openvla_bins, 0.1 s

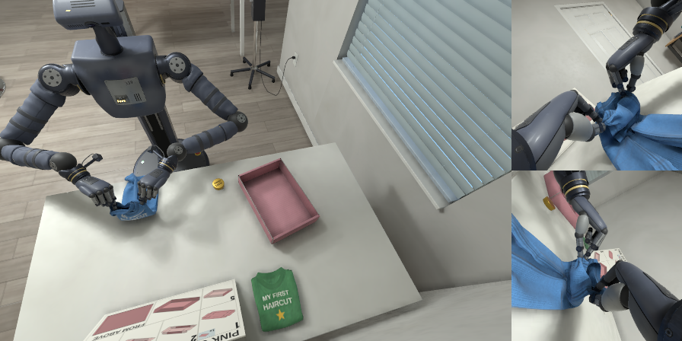R -519 133 846, 25 89 38, 90 -6 -44, 0, tips 14 39 125, 16 52 126, 6 45 63, -10 43 56, -22 42 51. L -417 115 866, -33 91 24, 28 -15 95, 0, tips 17 -39 125, 17 -53 126, 6 -45 63, -10 -43 56, -22 -42 51. Base. Camera 1677, 5 -53 -85

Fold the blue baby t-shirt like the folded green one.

127 122 132 122 128 128 0 128 128 128 128 128 128 128 128 128 128 128 128 128 128 128 127 123 132 122 130 127 0 128 128 128 128 128 128 128 128 128 128 128 128 128 128 128 128 128 128
